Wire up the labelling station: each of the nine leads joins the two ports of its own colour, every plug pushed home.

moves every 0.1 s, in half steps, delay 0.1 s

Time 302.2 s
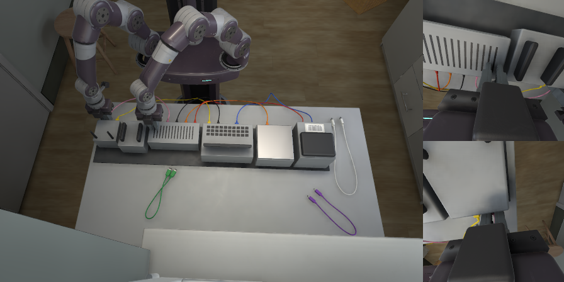C567 R387780392500600492400501504011e409665427 L441767377499599489400500505013e486674421

hold
hold
hold
R496496460
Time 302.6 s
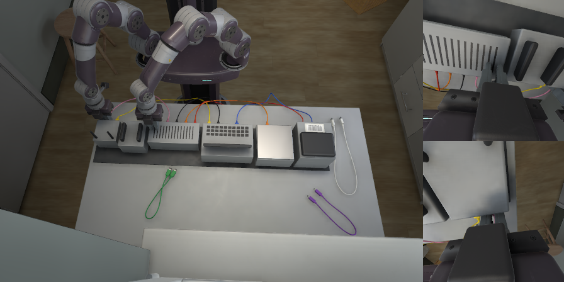C567 R387780392501600494400501504011e409665427 L441767377499599489400500505013e486674421

R498496456
hold
hold
R496496456
R496496452
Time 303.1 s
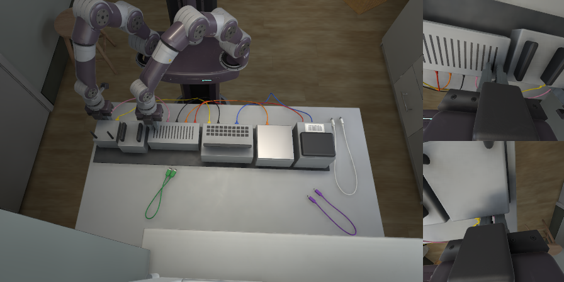C567 R387780391501600494400501504011e409665426 L441767377499599489400500505013e486674421

R496496450
hold
hold
R497496474
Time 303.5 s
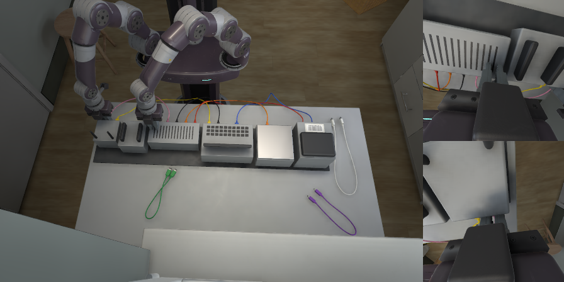C567 R387780391501600495400501504011e409666425 L441767377499599489400500505013e486675421

R498496494
R500496498
hold
hold
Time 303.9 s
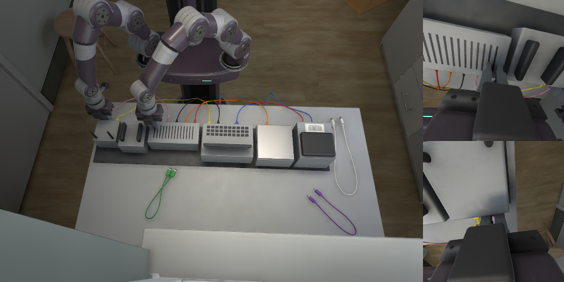C567 R387780391500600490400501504011e409665428 L441767377499600492400500504013e486674421

R500496496498500502513 L506528502
L504512502
L504494504
L503478518
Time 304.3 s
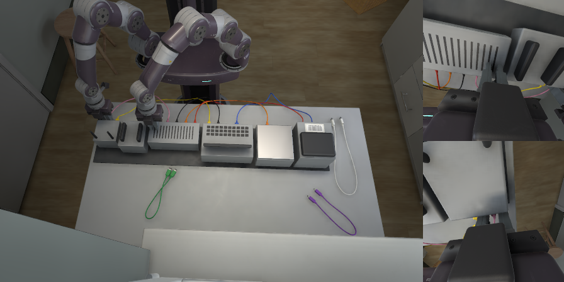C567 R387780391499600490400500504024e409664428 L441767377500600492400500504012e486674421

L504464536
L505464560
R502498498 L506468574
L505476566
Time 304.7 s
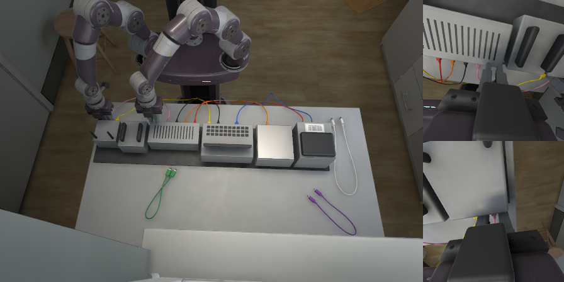C567 R387779391500600490400500504024e409664429 L441761387499600491400500504012e490667430

L504484546
R502500498 L503492524
hold
hold
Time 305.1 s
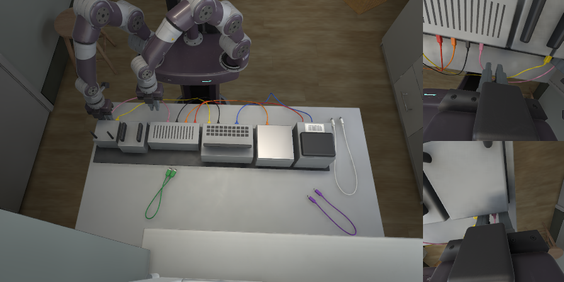C567 R387779391500599490400500504024e409664429 L442758395499600491400500504012e492665434

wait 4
L502500500
hold
hold
R502478504496498498500 L524500501500494500518
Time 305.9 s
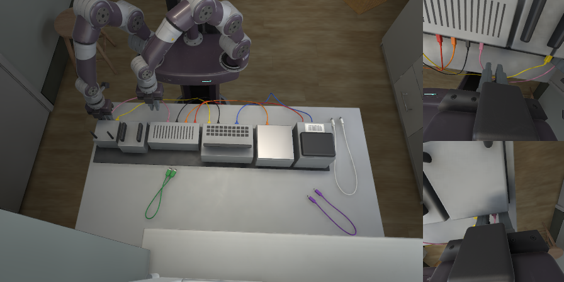C567 R387779391500600490400500504024e409664429 L442758395499600492400500504012e492665434

R506454508494494496500 L550502504500490500500
R517430511494488494500 L576502506500484502500
R526412507492484494500 L594500508502480502500
R542410492492484492500 L602500507502478502500
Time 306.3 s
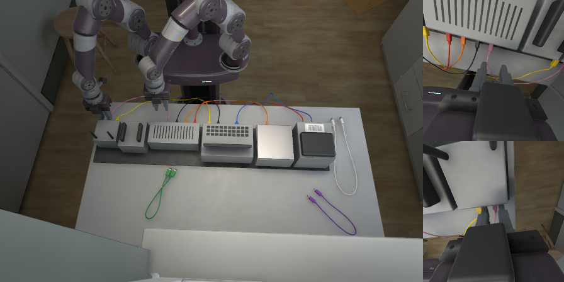C567 R389768392503599486400503498024e416658439 L453758395499600492400499495030e501661436

R553416473492484492500 L607502509502476500500e555476521
R560428455490482492500e519488515 L606504507502476500500e551476522
R565438443490482490500e523496513 L604504505502476500500
R567446435490484490500 L604504507502476500500
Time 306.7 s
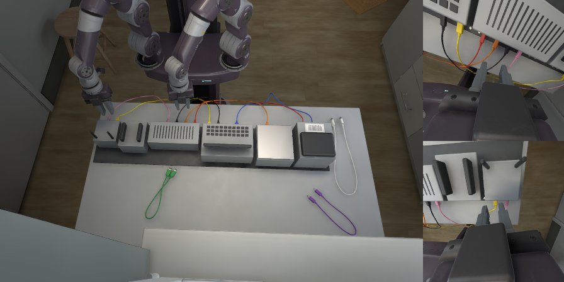C567 R400752385510597480401507485024e423654445 L476759397499600494402497478030e513657442

R565454429490484492500 L607502509502476500500e541490528
R562464419488484493500e501498484 L606500507502476500500e533484522
R560478411488482493500 L606502505502476498500e529488521
R554492407488482493500 L604504505502476498500e525496521
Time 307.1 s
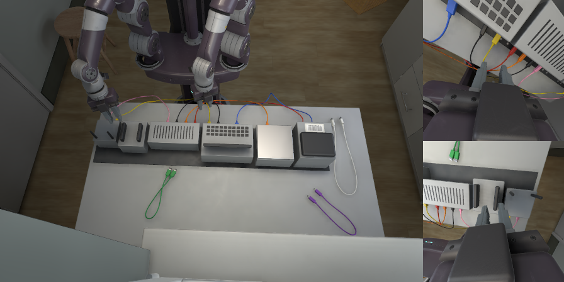C567 R413743369517595474404510473024e424656440 L498760398498600495408496461030e521654447

R549500404486484493500 L606502507502474498500e521496519
R547504404486486495500 L606502507502476498500e515498511
R548506406486484495500 L604502507502476498500
R545508404486484495500 L606502507504476498500
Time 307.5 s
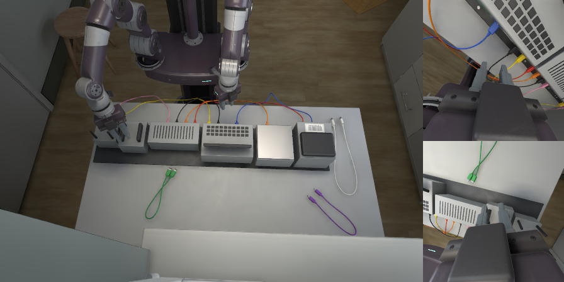C567 R422743351524592469408511462024e423659429 L518760399498600496415496447030e525654450

R541512402484484495505 L606502507504476498500
R533524402484486495500 L606502507502476498500
R526536407484486495500 L606502507502476496500
R514550411484486495500 L606502505502476496500
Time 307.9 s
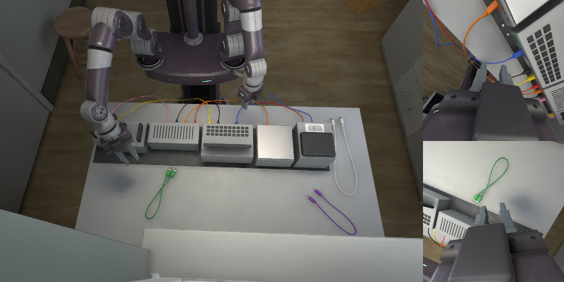C567 R431746330531588464414510451029e423667414 L541761400498600498426497433030e528654448

R506560418484486497500 L604502505502476498500
R500566420484486497500 L602500507502476498500
R496566424482486497500 L596500507504480496500
R494568426482488497500 L578500506502484496500
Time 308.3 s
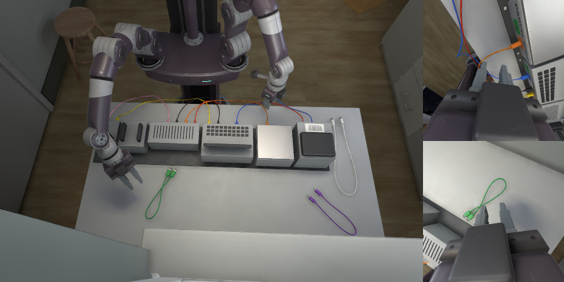C567 R433760310538582458421506439029e420687396 L565761401498600499440498420030e538656441

R493564432484488497500 L554500505502488498500
R493550446486492499500 L528500503
R496534462490494498500 L510498502500498498500
R497516482 L502498502
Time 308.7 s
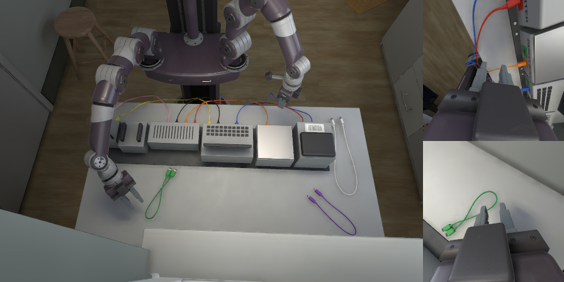C567 R432771298543578454426501433029e418700388 L575762401499600500446499416030e541657440

R498506496
hold
hold
hold
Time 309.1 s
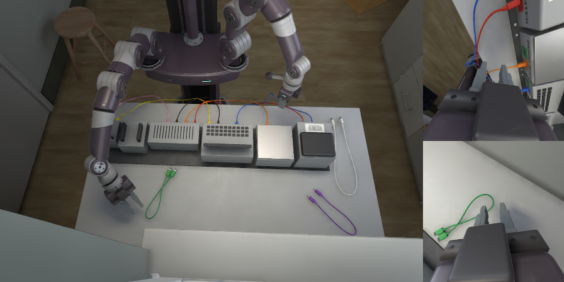C567 R432773295544577453427500432029e417705386 L575762401499600500446499416030e541657440

hold
L498498502
hold
L498498502
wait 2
R508508496502506504492 Le494510504
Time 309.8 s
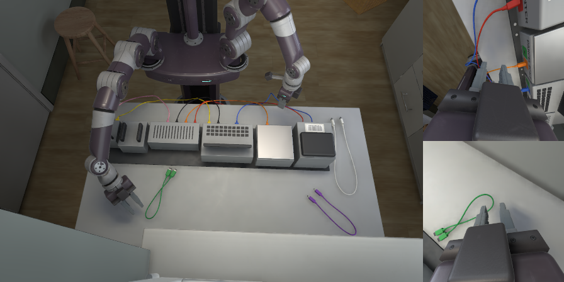C567 R431773295544577453426500432029e417705386 L575762401500600500446500416030e541657440

R515518487506510506500
R525526479512514509500
R529528475513516511500
R523536481508512508500
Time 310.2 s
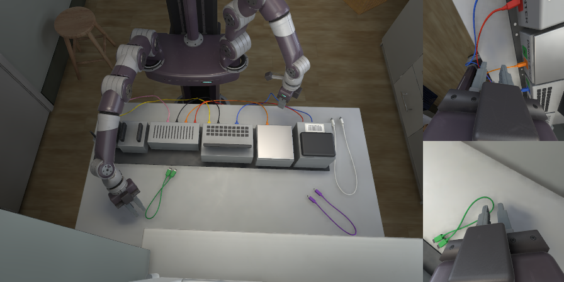C567 R435778291536582455421501438021e423712383 L575762401500600500446500416030e540658441

R513536487504506504500
R506528494
R502522498
R500516502
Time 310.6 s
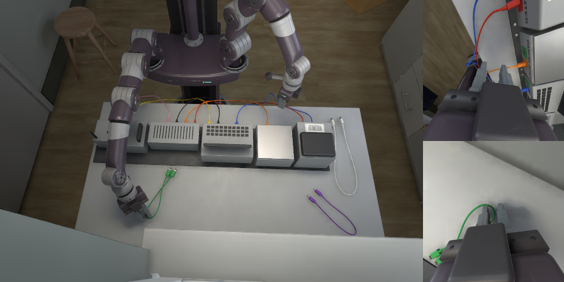C567 R438784289532584457419500442021e425720381 L575762401500600500446500416030e540658441

R500514502
R498508502
R498504502500502500480
hold
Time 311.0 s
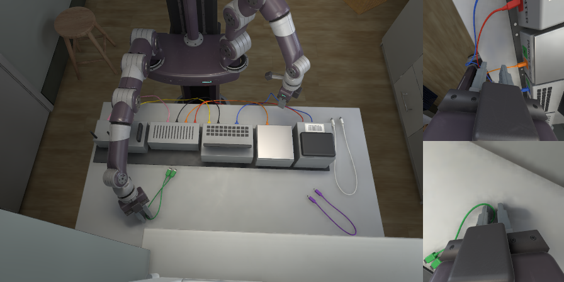C567 R438787289532584456419500442021e425721381 L575762401499600500446499416030e540658441

hold
hold
hold
hold
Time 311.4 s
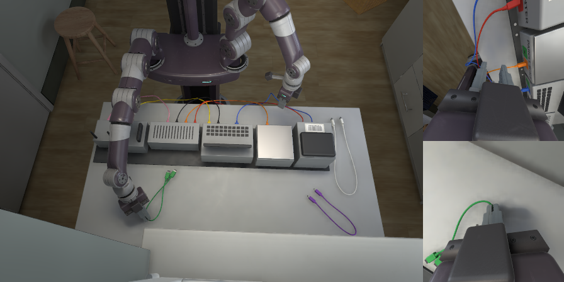C567 R438787289531584456418500442003e425721381 L575762401499600500446499416030e540658440

R500498504500500506500
R498492508501502512500
R501478512503502512500
R503462518503502512500
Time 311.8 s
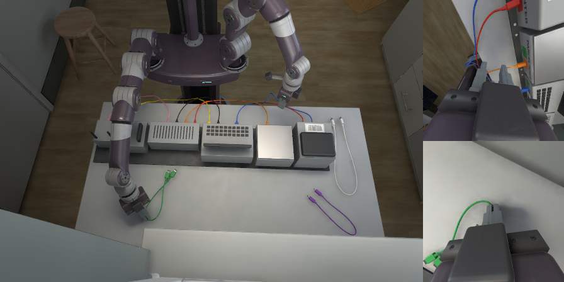C567 R438785290526586456418495443003e427717382 L575762401500600500446500416030e540658441

R503450522501502514500
R505440526499502514500
R510430532499500514500
R512418535499500512500
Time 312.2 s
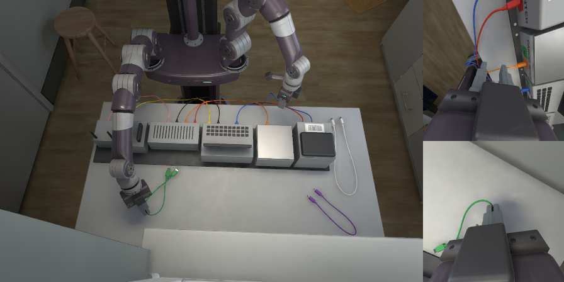C567 R439775294518588455418488444003e429706385 L575762401500600500446500416030e540658441

R514410539497500512500
R516404543495500512500
R518400545493500512500
R518398545492500510500
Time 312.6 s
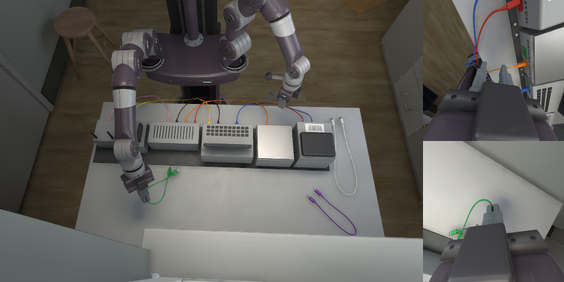C567 R443753303508587451420477445003e434683398 L575762401500600500446500416030e540658441

R520398543490500506500
R520398543490500502500
R520398541488498501500
R520394541486496499500
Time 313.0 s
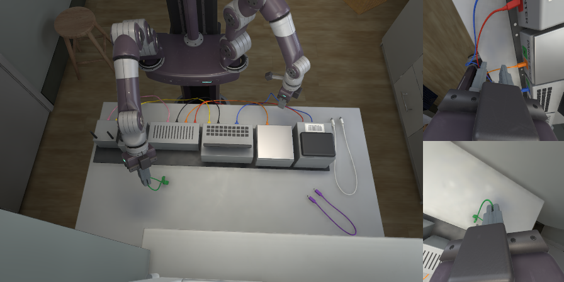C567 R448732312506582444421469447003e436670412 L575762401499600500446500416030e540658440

R520396541486496497500
R520398543488496495500
R520406549488496495500
R523412555488496495500
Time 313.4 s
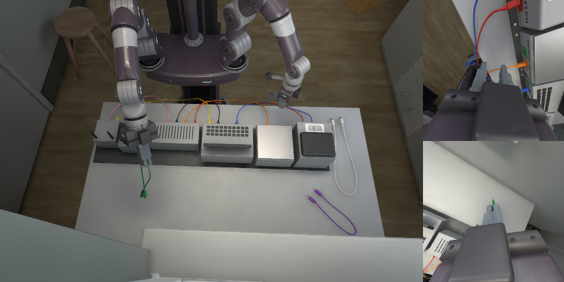C567 R452711321510576436422466448003e436661426 L575762401499600500446500416030e540658440

R523422563490496494500
R523432571494496494500
R526446579496494494500
R530458585498494494500
